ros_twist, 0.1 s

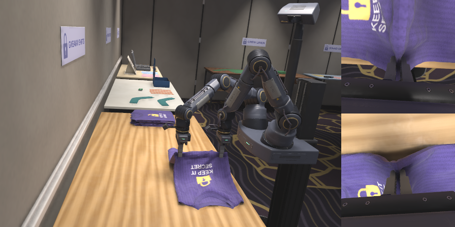R 567 127 113, 0 0 -100, -2 -100 0, 7. L 351 131 115, 0 0 -100, -3 -100 0, 8. Base. Camera 813 1445 718, -13 -95 -28, -99 11 8

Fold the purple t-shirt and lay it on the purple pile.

right_twist: {linear: {x: -0.001, y: -0.003, z: 0.120}, angular: {x: 0.00, y: 0.00, z: 0.00}}
right_gripper: {position: 0.004}
left_twist: {linear: {x: -0.008, y: -0.005, z: 0.119}, angular: {x: 0.00, y: 0.00, z: 0.00}}
left_gripper: {position: 0.006}
cmd_vel: {linear: {x: 0.000, y: 0.000}, angular: {z: 0.00}}
